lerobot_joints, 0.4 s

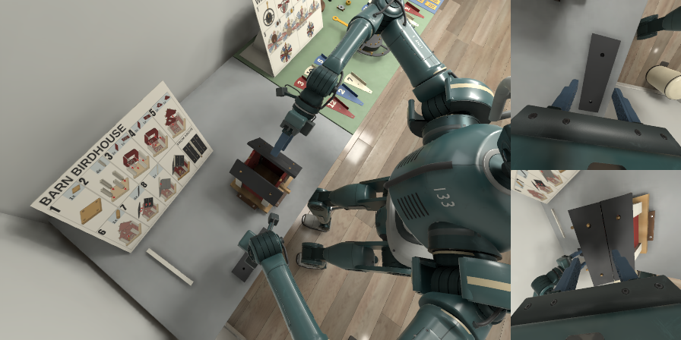R joints 107 47 -103 116 -82 45 93, 452 -53 200, 25 58 -78, -33 -70 -63, 58. L joints 102 48 -118 106 -87 69 -59, 444 226 51, 0 0 -100, -91 41 0, 63. Torso joints 405. Base. Camera 512 286 819, -1 -38 -92, -97 -22 10
{"right_j1.pos": 106.5, "right_j2.pos": 46.9, "right_j3.pos": -103.4, "right_j4.pos": 116.4, "right_j5.pos": -81.7, "right_j6.pos": 45.0, "right_j7.pos": 92.9, "right_grip.pos": 53, "left_j1.pos": 101.8, "left_j2.pos": 47.7, "left_j3.pos": -118.5, "left_j4.pos": 105.6, "left_j5.pos": -87.1, "left_j6.pos": 69.0, "left_j7.pos": -58.7, "left_grip.pos": 57, "t1.pos": 404.7, "forward.pos": 0.0, "left.pos": 0.0, "turn_left.pos": 0.0}

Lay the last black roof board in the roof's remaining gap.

{"right_j1.pos": 106.6, "right_j2.pos": 46.9, "right_j3.pos": -103.4, "right_j4.pos": 116.4, "right_j5.pos": -81.6, "right_j6.pos": 45.0, "right_j7.pos": 92.8, "right_grip.pos": 53, "left_j1.pos": 98.5, "left_j2.pos": 46.5, "left_j3.pos": -120.0, "left_j4.pos": 103.9, "left_j5.pos": -89.7, "left_j6.pos": 65.5, "left_j7.pos": -58.2, "left_grip.pos": 57, "t1.pos": 404.2, "forward.pos": 0.0, "left.pos": 0.0, "turn_left.pos": 0.0}
